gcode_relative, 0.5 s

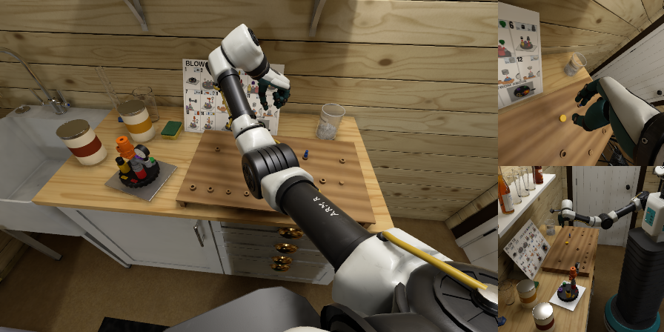R 612 -319 1155, 0 0 -100, 5 -100 0, 24, tips 15 27 124, 24 66 126, 7 66 125, -10 40 66, -22 39 60. Base. Head -21 48. Camera 67 -32 1548, 62 -24 -75, -36 -93 0

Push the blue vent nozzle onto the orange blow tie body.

G91 G1 X-0.4 Y-0.4 Z0.3 A0.0 B0.0 C0.0 S23.8
M100 (base) -0.3 -17.5 -8.4
